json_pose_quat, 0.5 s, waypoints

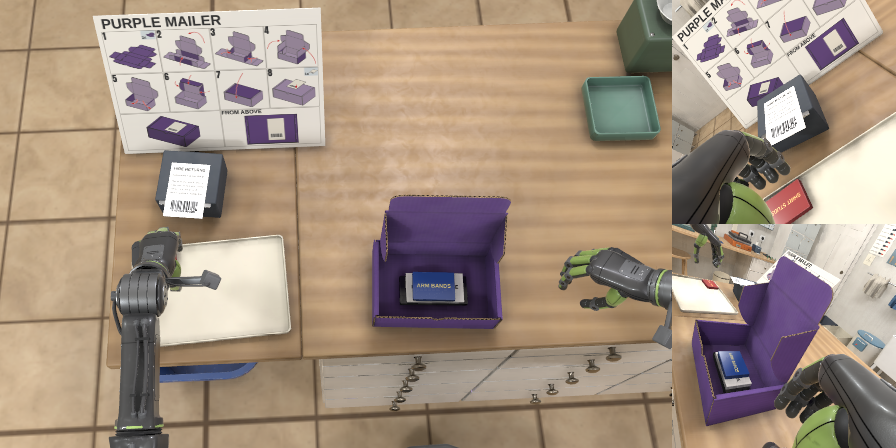R 423 -173 1073, -1 35 -94, 72 65 23, 32, tips 15 24 124, 21 70 125, 4 70 125, -13 71 122, -27 73 110. L 535 521 1021, 2 -1 -100, -100 -6 -2, 58, tips 15 -10 125, 21 -83 125, 4 -84 125, -13 -84 122, -27 -86 109. Base. Camera 97 266 2286, 37 -3 -93, -7 -100 0
{"right": {"position": [0.423, -0.173, 1.073], "rotation": [0.077, -0.384, -0.906, -0.162], "gripper": 0.032, "thumb": [0.015, 0.024, 0.124], "index": [0.021, 0.070, 0.125], "middle": [0.004, 0.070, 0.125], "ring": [-0.013, 0.071, 0.122], "little": [-0.027, 0.073, 0.110]}, "left": {"position": [0.535, 0.521, 1.021], "rotation": [0.003, -0.728, 0.686, -0.013], "gripper": 0.058, "thumb": [0.015, -0.010, 0.125], "index": [0.021, -0.083, 0.125], "middle": [0.004, -0.084, 0.125], "ring": [-0.013, -0.084, 0.122], "little": [-0.027, -0.086, 0.109]}, "base": [0.000, 0.000, 0.000]}

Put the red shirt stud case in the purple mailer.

{"right": {"middle": [0.004, 0.071, 0.125]}, "left": {"position": [0.559, 0.597, 1.021], "rotation": [0.007, -0.737, 0.675, -0.013], "middle": [0.004, -0.083, 0.125]}}
